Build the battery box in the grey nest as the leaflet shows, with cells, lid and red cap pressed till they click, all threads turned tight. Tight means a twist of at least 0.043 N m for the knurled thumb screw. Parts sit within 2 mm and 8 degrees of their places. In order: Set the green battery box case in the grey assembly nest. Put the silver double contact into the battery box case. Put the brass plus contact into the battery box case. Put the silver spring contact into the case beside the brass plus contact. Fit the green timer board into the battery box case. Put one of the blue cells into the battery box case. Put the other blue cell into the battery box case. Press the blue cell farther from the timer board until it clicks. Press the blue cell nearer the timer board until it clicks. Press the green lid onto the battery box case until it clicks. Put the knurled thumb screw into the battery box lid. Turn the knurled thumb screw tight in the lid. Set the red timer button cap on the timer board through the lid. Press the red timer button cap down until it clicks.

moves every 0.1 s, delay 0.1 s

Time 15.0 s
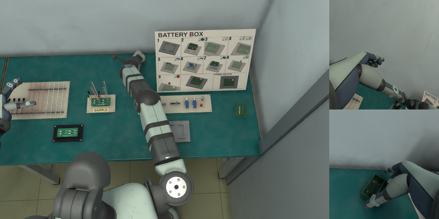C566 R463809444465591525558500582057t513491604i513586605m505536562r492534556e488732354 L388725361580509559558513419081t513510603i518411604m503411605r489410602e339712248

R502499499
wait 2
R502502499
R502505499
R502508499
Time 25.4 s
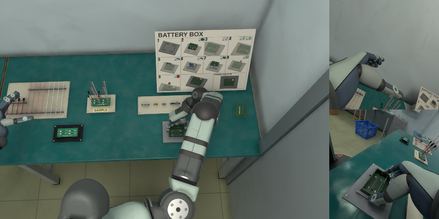C566 R514814361502590457400500494044t513501605i513578607m505537553r492536547e534725340 L388725348580509559558513419081t513510603i518411604m503411605r489410602e339712235

Rt499509500i501491501
Rt500503500i500497500r500500501
Rt500499500i499500500r500499500
Ri499500500
Rt500499500i500501500
Rt500499500
Rt500498500i500502500
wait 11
Ri500499500
hold
hold
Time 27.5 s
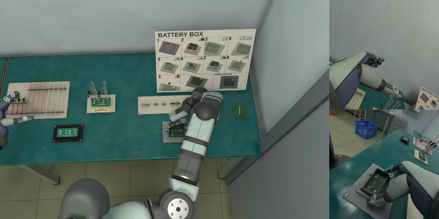C566 R514814361502590457400500494049t513497604i513582606m505537553r492535546e534725340 L388725348580509559558513419081t513510603i518411604m503411605r489410602e339712235

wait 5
Ri499500500
hold
hold
Ri500499500
Ri500498500
hold
Ri500498500
Ri500497500
Ri500496501
Ri501495501
Ri501494501
Ri501494501
R501500499i500493501
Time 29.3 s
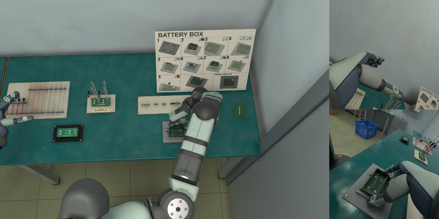C566 R513814361502590457400500494047t513497604i513578606m505537553r492535546e534725340 L388725348580509559558513419081t513510603i518411604m503411605r489410602e339712235

Ri500493501
Ri500493501
Ri500492501
Ri500492501
Ri500492501
Ri500491501
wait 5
R502499499
R502495499
R502490498500501500500t500500501
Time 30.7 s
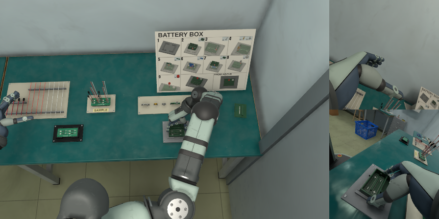C566 R513813361502590457400500494047t513497604i513576607m505537553r492535546e534724340 L388725348580509559558513419081t513510603i518411604m503411605r489410602e339712235

R502489499500503500500
R500491501501507500500t500503500i500502500m500499509r500498509
R495490505501517500500t500506500i499508499
R488487512501527500500t500509499i499509498m500500508
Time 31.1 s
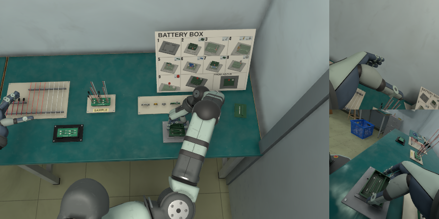C566 R512809362497591458400500508044t513500605i513577607m505536559r492533553e535718338 L388725348580509559558513419081t513510603i518411604m503411605r489410602e339712235

R479488520501534500500t500509499i500508498
R470491526502538499500t500510500
R465494531502538499500t500510500i500505499
R462496534502537499500t500510500
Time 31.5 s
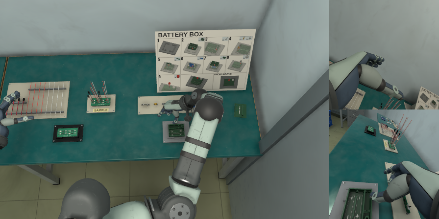C566 R498805375475592469423500564035t513512605i513584606m505537562r492533555e533709336 L388725348580509559558513419081t513510603i518411604m503411605r489410602e339712235

R461500534502538500500t500509500
R462503533502539500500t500507500
R467506528501539499500t500507500
R474509521501537499500t500507500
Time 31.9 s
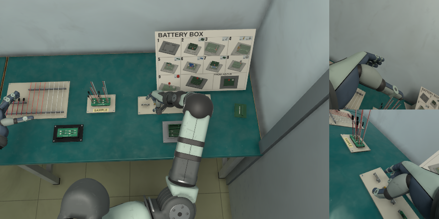C566 R483807388464592485463501593028t513520605i513585605m505537562r492533555e523705338 L388725348580509559558513419081t513510603i518411604m503411605r489410602e339712235

R483512513502529499500t500499499i500496501
R491513506502520499500t500503499i500488502m500500498r500501498
R498511502500511499500t500499500i500498500m499500500r500501500
R501508500i500498499m500500501
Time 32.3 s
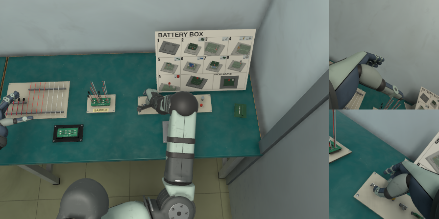C566 R478812392463593498495500600021t513523604i513577607m505537561r492534554e515707339 L388725348580509559558513419081t513510603i518411604m503411605r489410602e339712235

R501504499t500500501i500498499m500500501r500500501
R500501499t500502500i500492499
Rt500503500i500490500
Rt500503500i500489500
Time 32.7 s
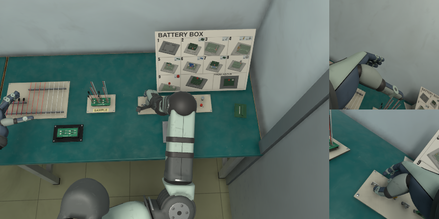C566 R478813392463593498495500600017t513524605i513571605m505537562r492534555e515707340 L388725348580509559558513419081t513510603i518411604m503411605r489410602e339712235

Ri500489500
Ri500489500
Ri500488500
Rt500502499i500498499
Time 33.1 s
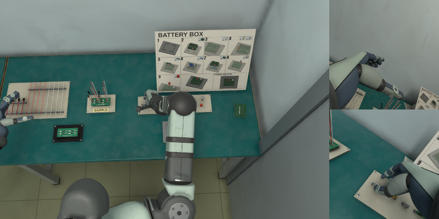C566 R478813392463593498495500600009t513526605i513559606m505537562r492534555e514707340 L388725348580509559558513419081t513510603i518411604m503411605r489410602e339712235

Rt501509497i501493498m500500498r500500499
Rt499500500i500498500m500499500r500499500
R501500499t499498501m500500501
R501501499i499499501m500500501r500500501
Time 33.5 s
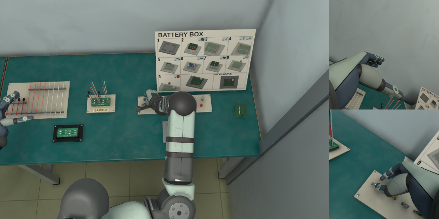C566 R478814392463593498495500600005t513527604i513555605m505536562r492533555e515708340 L388725348580509559558513419081t513510603i518411604m503411605r489410602e339712235

R501502498t500501500i500498500
R501503498t500499500
R501502498
R501501498501500500500t500501500i500498500
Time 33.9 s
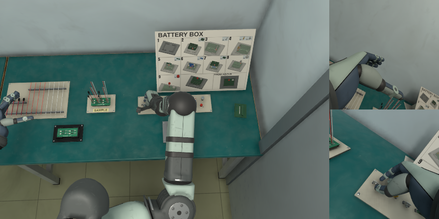C566 R478815392463593498495500600006t512527604i513553605m505537562r492534556e515708340 L388725348580509559558513419081t513510603i518411604m503411605r489410602e339712235

Rt500505500i500495500
hold
Rt500505500i500495500
Rt500505500i501495500
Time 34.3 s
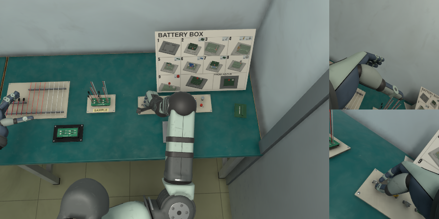C566 R478815391463593499495499600000t513532605i513548606m505537562r492534556e515709340 L388725348580509559558513419081t513510603i518411604m503411605r489410602e339712235

Rt500504500i501495500
Rt500505500i501495500
R501495499t500503499i500496499r500500499
R501490499t501506498i501494498m500500498r500500497
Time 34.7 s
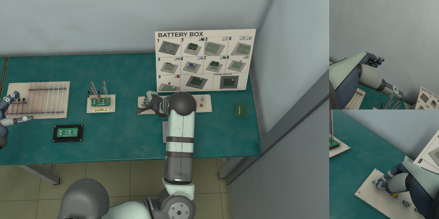C566 R479814391463593499495499600000t513534605i514545606m505537562r492534556e515708340 L388725348580509559558513419081t513510603i518411604m503411605r489410602e339712235

R501490499i501494497m500500497
R501491499500502501500t500508498i501493498
R503489496501509501500m500500497r500500498
R507486492503518501500m500500497r500500498
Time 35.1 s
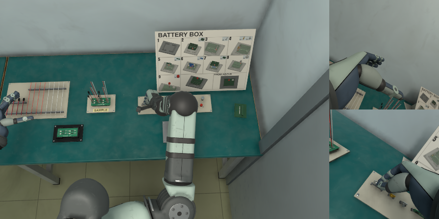C566 R479810391462593501501499600000t512535605i514545606m505537559r492534553e515704338 L388725348580509559558513419081t513510603i518411604m503411605r489410602e339712235

R515485485504527500500t501507498i501492497r500500498
R523486478505533500500
R529488472505534500500m500500498r500501498
R534491469505533499500
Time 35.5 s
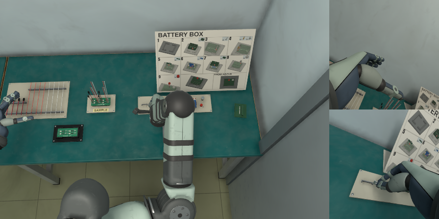C566 R488804383467592523544493589000t512535605i514545606m505537557r492534551e510697335 L388725347580509559558513419081t513510603i518411604m503411605r489410602e339712235

R538495467505532498500e462506500
R539497466505533497500
R538499466505534497500
R538501467505534496500
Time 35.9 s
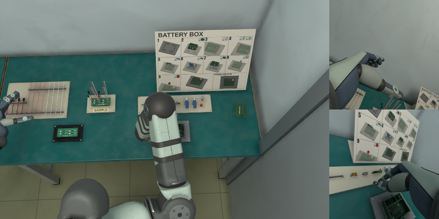C566 R505803369486590541580486558000t512535605i514545606m505537555r492535549e494701335 L388725348580509559558513419081t513510603i518411604m503411605r489410602e339712235

R534503470504535496500
R529505474503536496500
R520508481503532496500e482516500
R512510488502526496500e482514499
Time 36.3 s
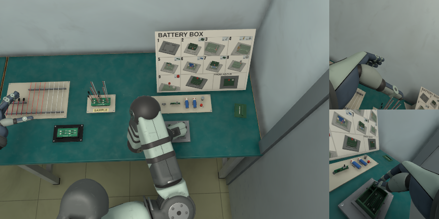C566 R518805359513588546597479512000t512535605i514545606m505537555r492535549e485708335 L388725348580509559558513419081t513510603i518411604m503411605r489410602e339712235

R506509494501516497500e489511500
R503507498500507499500
R502504499
hold
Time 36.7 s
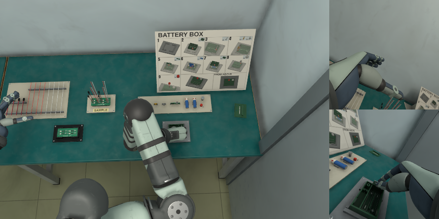C566 R519808358523587544597476497000t512535605i514545606m505537555r492535549e483712336 L388725348580509559558513419081t513510603i518411604m503411605r489410602e339712235

hold
hold
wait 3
R502500500
hold
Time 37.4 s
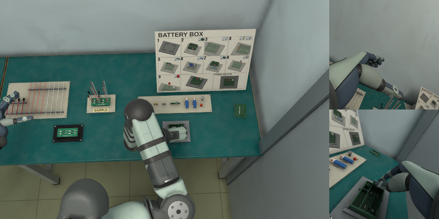C566 R520808358522587544597476497000t512535605i514545606m505537555r492535549e483712336 L388725348580509559558513419081t513510603i518411604m503411605r489410602e339712235

hold
R501503499502503501500t502507498i501493498
R501505498504505503500
R501506499503504503500
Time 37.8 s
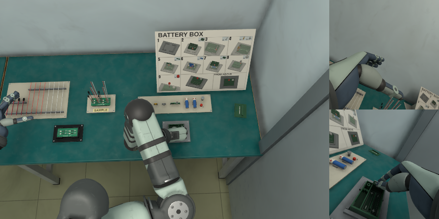C566 R520809358522586546597479492000t513536605i514545606m505537555r492535549e483713336 L388725348580509559558513419081t513510603i518411604m503411605r489410602e339712235

R502506499502502501500
R503504498
R504501497
R504500497
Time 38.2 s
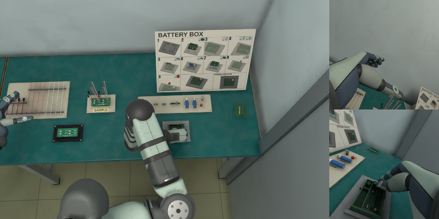C566 R520810357523586547597479491000t513535605i514545606m505537555r492535549e483714337 L388725348580509559558513419081t513510603i518411604m503411605r489410602e339712235

R504501498
R503501500499500501500
R502502500498501501500
R502502501498501501500
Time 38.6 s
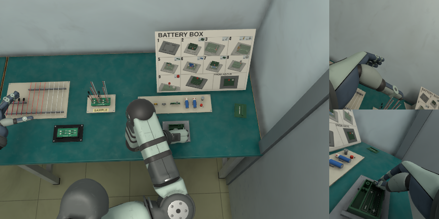C566 R521811357522587545597480491000t513535605i514545606m505537555r492535549e484714337 L388725348580509559558513419081t513510603i518411604m503411605r489410602e339712235

R502501501497501503500
R502501501497500506500
R502501500498500509500
R503500500499500510500
